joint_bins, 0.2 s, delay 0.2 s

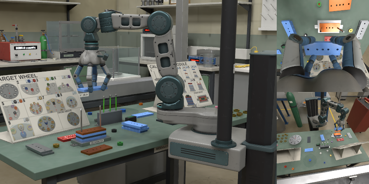R joints -19 -3 2 97 2 82 -10, 525 179 1084, 0 -1 -100, 86 50 -1, 70, tips 0 -44 157, 44 0 157, 0 45 157, -45 0 157. Torso joints 581. Base. Camera -549 1473 1342, 54 -83 -16, -84 -55 1

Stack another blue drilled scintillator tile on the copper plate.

127 127 131 127 128 126 130 88 128 128 128 128 128 128 128 128 128 128 128 128 128 128 128 128
